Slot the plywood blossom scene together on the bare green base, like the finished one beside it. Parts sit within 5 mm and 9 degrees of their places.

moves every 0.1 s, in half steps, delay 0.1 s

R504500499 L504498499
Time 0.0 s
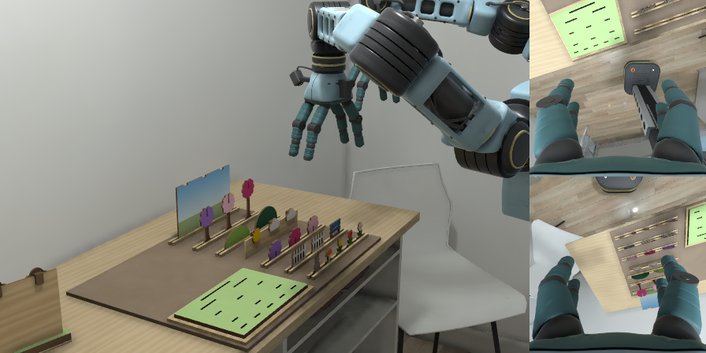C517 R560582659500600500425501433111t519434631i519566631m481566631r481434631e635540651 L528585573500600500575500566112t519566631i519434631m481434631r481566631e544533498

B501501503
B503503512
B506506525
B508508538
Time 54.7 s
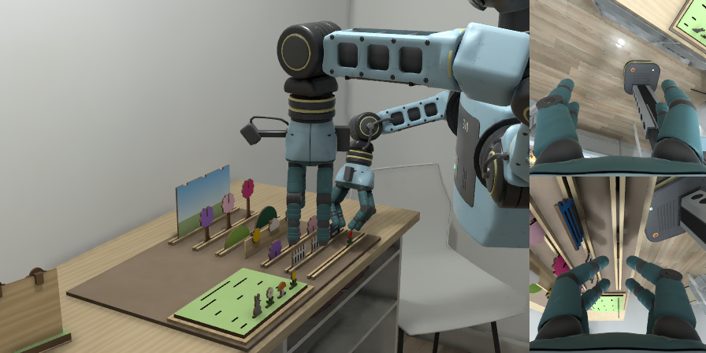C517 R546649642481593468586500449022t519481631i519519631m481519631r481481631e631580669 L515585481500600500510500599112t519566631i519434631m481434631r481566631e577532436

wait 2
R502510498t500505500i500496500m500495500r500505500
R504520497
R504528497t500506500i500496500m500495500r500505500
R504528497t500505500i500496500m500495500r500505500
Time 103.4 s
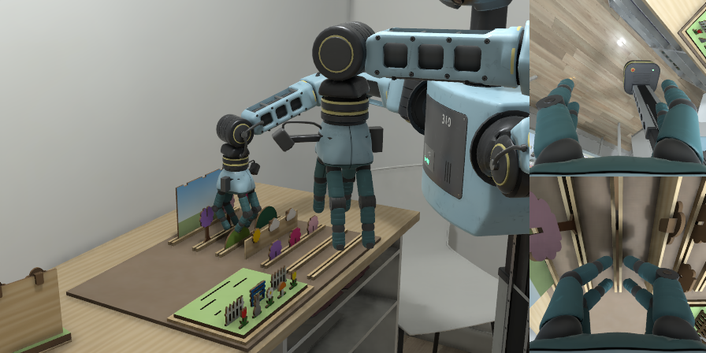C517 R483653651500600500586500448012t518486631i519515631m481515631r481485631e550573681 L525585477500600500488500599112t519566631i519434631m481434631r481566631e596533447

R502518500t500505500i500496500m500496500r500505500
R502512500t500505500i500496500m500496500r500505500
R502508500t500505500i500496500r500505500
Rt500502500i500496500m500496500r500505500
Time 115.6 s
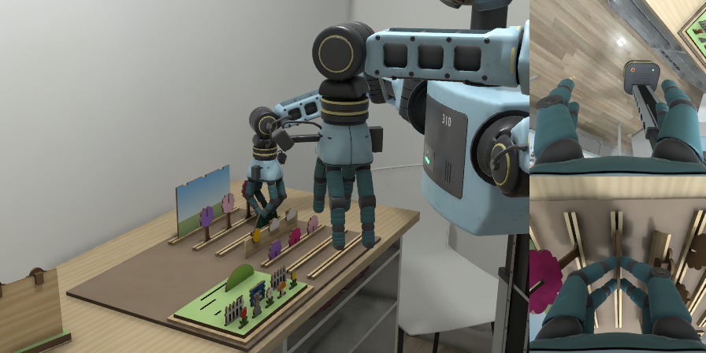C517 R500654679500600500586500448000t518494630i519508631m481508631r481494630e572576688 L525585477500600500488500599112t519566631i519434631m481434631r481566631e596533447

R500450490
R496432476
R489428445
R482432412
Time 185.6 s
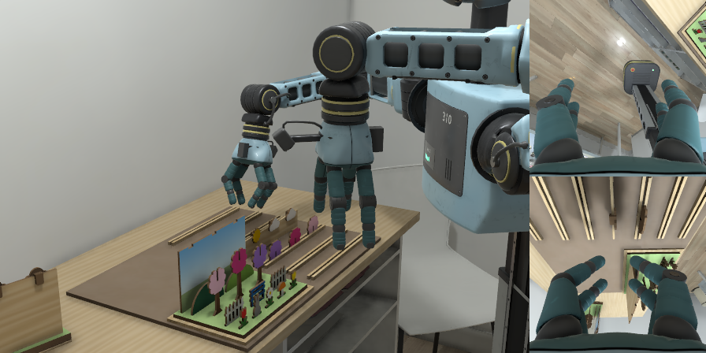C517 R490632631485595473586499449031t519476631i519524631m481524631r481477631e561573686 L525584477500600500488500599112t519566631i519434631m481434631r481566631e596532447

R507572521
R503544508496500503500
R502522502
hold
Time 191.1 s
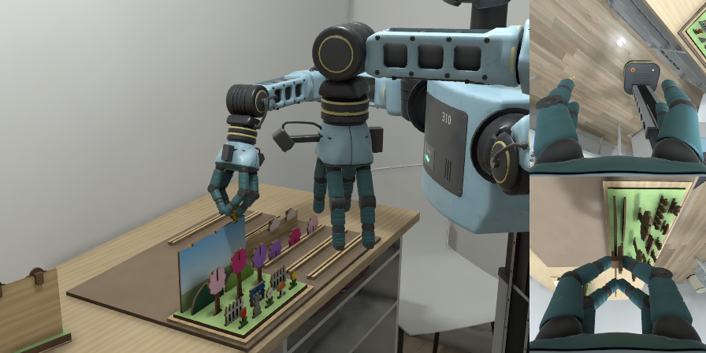C517 R482624596484592465587497451005t519488630i519510631m481505630r481496630e540574675 L525585477500600500488500599112t519566631i519434631m481434631r481566631e596532447

R496506503500500498500
R495504505
R493502507497500496500
R493502507
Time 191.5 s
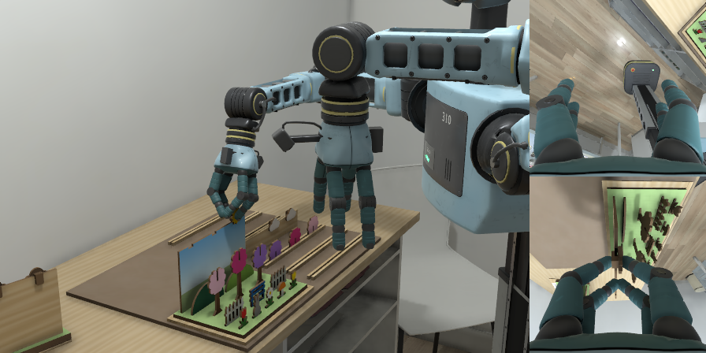C517 R482625596485592465587495451005t519488630i519510631m481505630r481496630e540574674 L525585477500600500488500599112t519566631i519434631m481434631r481566631e596532447

R493504507497500496500
R497508505
R500510502
R504512499500500502500
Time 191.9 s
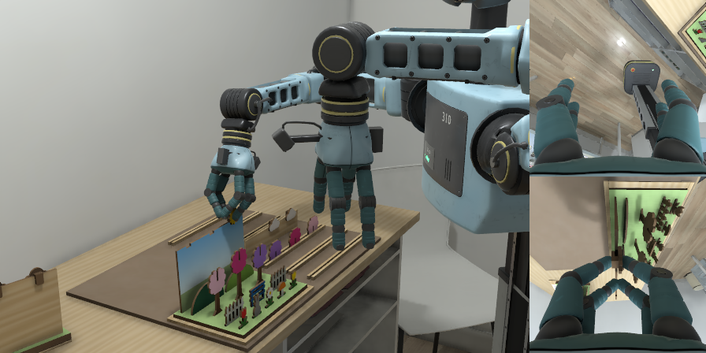C517 R481626597487592463587493451005t519488630i519510631m481505630r481496630e540575674 L525585477500600500488500599112t519566631i519434631m481434631r481566631e596532447

R506510499
R510508496501500504500
R512504496
R512504498
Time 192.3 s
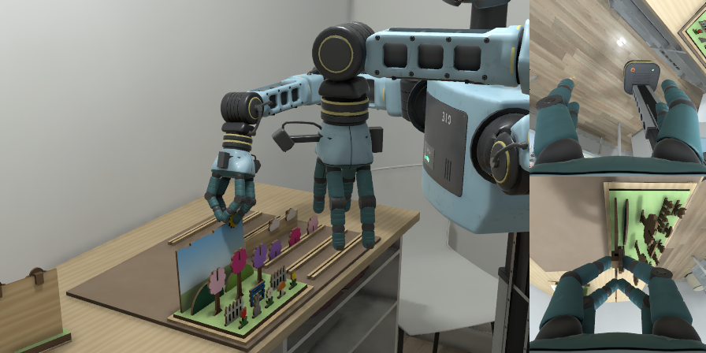C517 R481628597486592464587494451005t519488630i519510631m481505630r481496630e540575674 L525585477500600500488500599112t519566631i519434631m481434631r481566631e596532447

R508502499502500502500
R504502497
hold
R499502496e493494495
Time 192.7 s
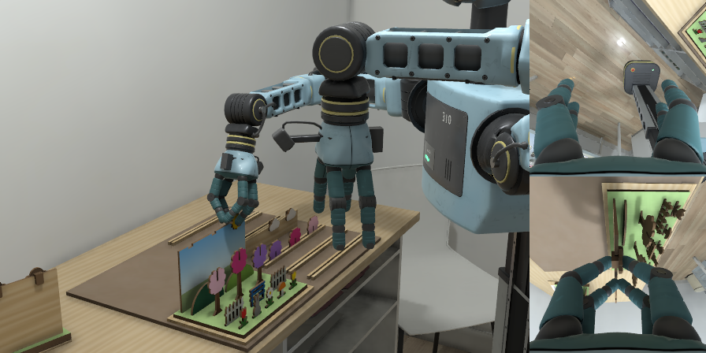C517 R482628597485592464587495451005t519488630i519509631m481505630r481496630e540575675 L525585477500600500488500599112t519566631i519434631m481434631r481566631e596532447

R500502498
R502504500
hold
hold
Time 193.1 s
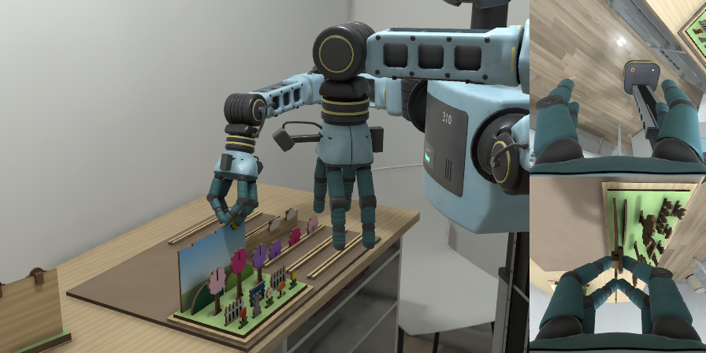C517 R482628596485592465587496451005t519488630i519509631m481505630r481496630e540575674 L525585477500600500488500599112t519566631i519434631m481434631r481566631e596532447

hold
R502502502
R500500502
R502500502
Ri500461469
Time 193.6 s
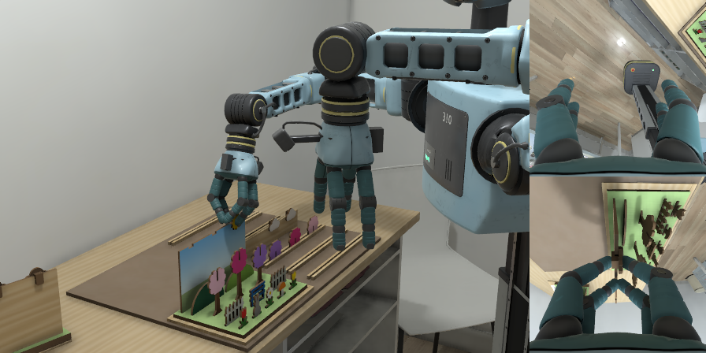C517 R482628596485592465587496451005t519488630i519509631m481505630r481496630e540575674 L525585477500600500488500599112t519566631i519434631m481434631r481566631e596532447

R503500504
hold
R503502504
R502504502
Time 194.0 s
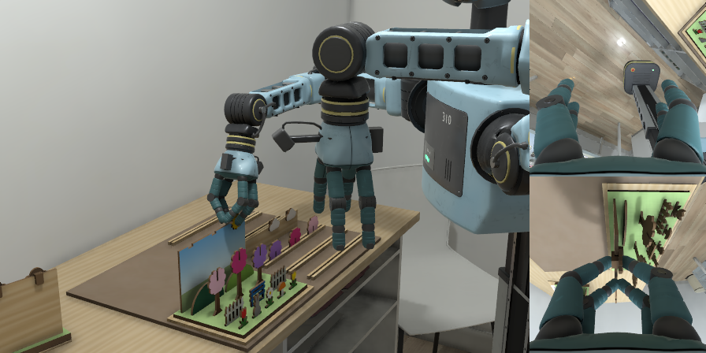C517 R482628597485592465587495451005t519488630i519509631m481505630r481496630e540574675 L525585477500600500488500599112t519566631i519434631m481434631r481566631e596532447

hold
hold
R502502500
R500500498
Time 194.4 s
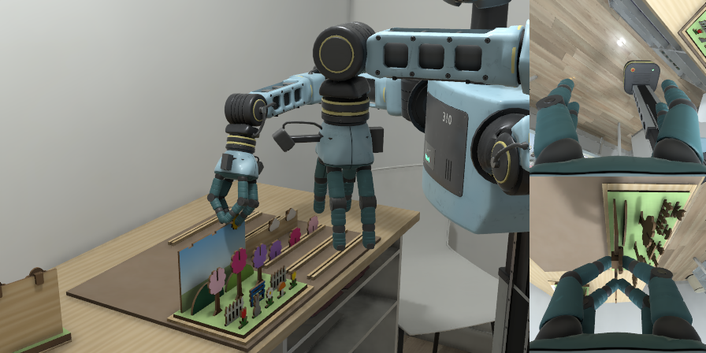C517 R482628597485592465587496451005t519488630i519509631m481505630r481496630e540575675 L525585477500600500488500599112t519566631i519434631m481434631r481566631e596532447

hold
R500500498
R499500496
hold
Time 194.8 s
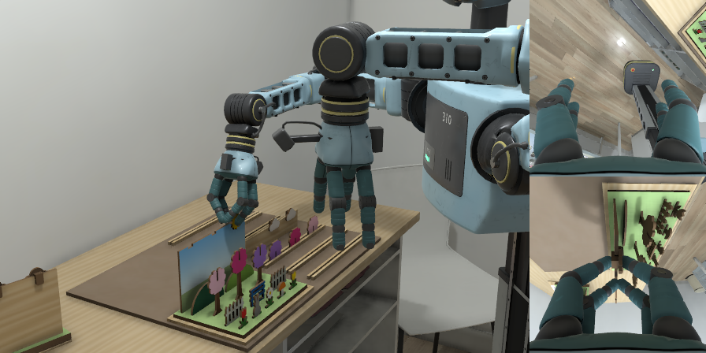C517 R482628597485592465587495451005t519488630i519509631m481505630r481496630e540575674 L525585477500600500488500599112t519566631i519434631m481434631r481566631e596532447

R501502496
R502504500
hold
hold
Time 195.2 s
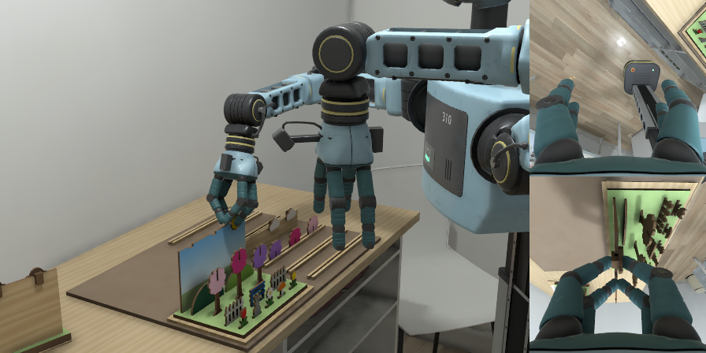C517 R482628596485592465587496451005t519488630i519509631m481505630r481496630e539575674 L525585477500600500488500599112t519566631i519434631m481434631r481566631e596532447

hold
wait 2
R500490502
R501478504
R501472504
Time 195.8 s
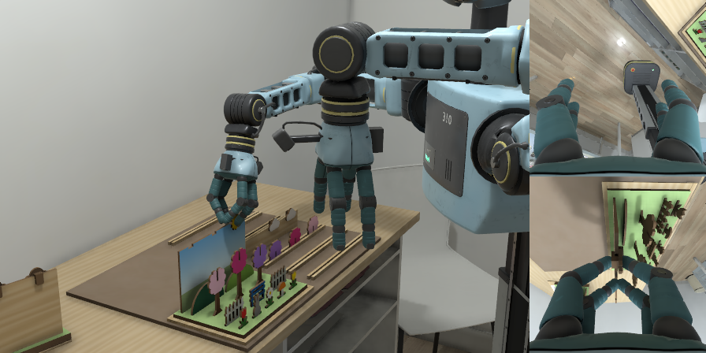C517 R482627596485592465587495451005t519488630i519509631m481505630r481496630e539574674 L525585477500600500488500599112t519566631i519434631m481434631r481566631e596532447

R502472502
R504476501
R504480499
R502486500
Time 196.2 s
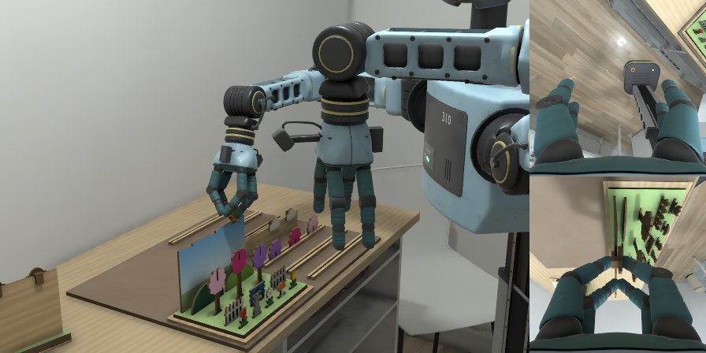C517 R482624597485592465587495451005t519488630i519509631m481505630r481496630e540574674 L525585477500600500488500599112t519566631i519434631m481434631r481566631e596532447

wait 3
Rt500523488i500461468
hold
hold
R504502501
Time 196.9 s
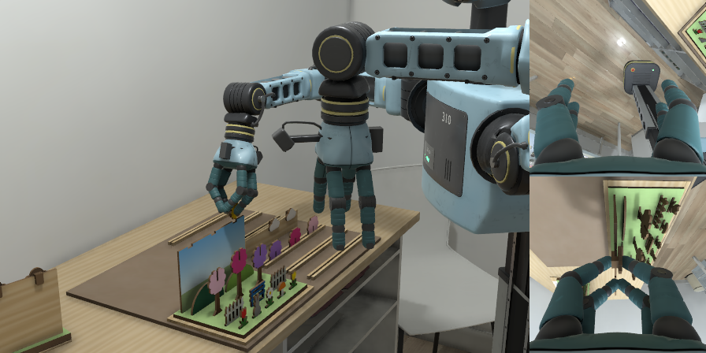C517 R482623596485592465587495451005t519487630i519509631m481505630r481496630e540573674 L525585477500600500488500599112t519566631i519434631m481434631r481566631e596532447

R506506501
R507510503
R506510501
R502510502
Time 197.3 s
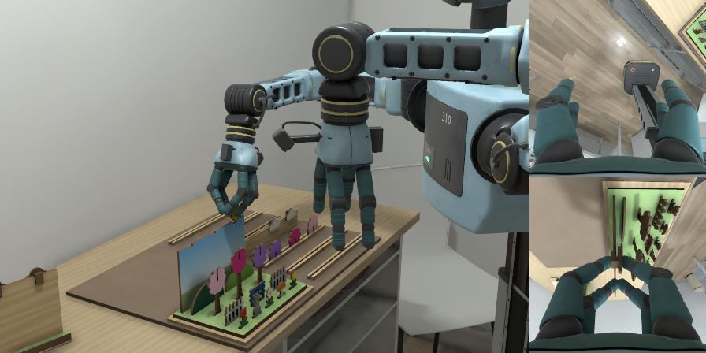C517 R482624597485592465587495451005t519487630i519509631m481505630r481496630e540573675 L525585477500600500488500599112t519566631i519434631m481434631r481566631e596532447

R500508502
R497506505
R495504505498500498500
R495502505
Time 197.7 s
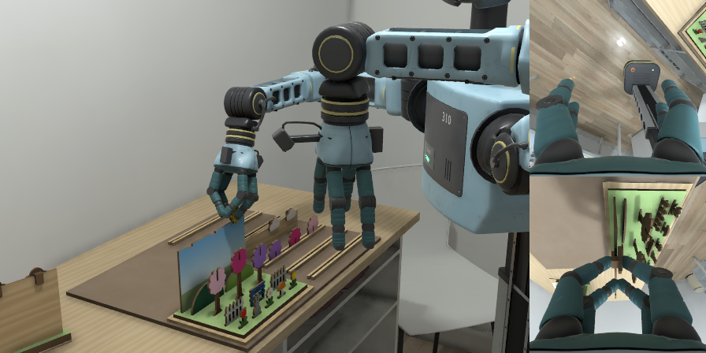C517 R482625597485592465587495451005t519487630i519509631m481505630r481496630e540574675 L525585477500600500488500599112t519566631i519434631m481434631r481566631e596532447

R495502505497500496500
R497504505
R498508502
R500510500
